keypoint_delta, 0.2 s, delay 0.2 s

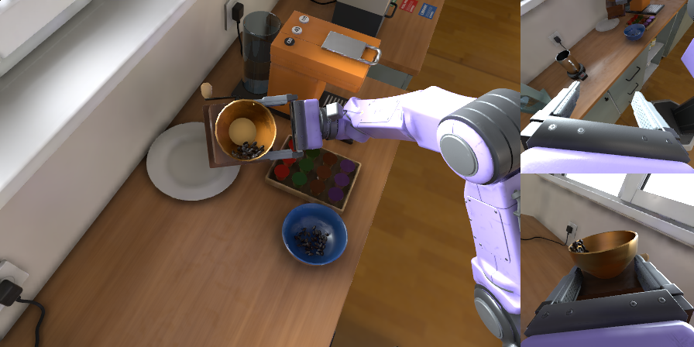R 27 594 461, -99 1 -16, -14 -58 81, 92. L 204 520 -273, -38 55 74, 90 39 17, 94. Camera 1689, 5 85 52, 100 -6 0

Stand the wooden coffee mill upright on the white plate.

R449505508486466522509525536 L501500499500500500500500500
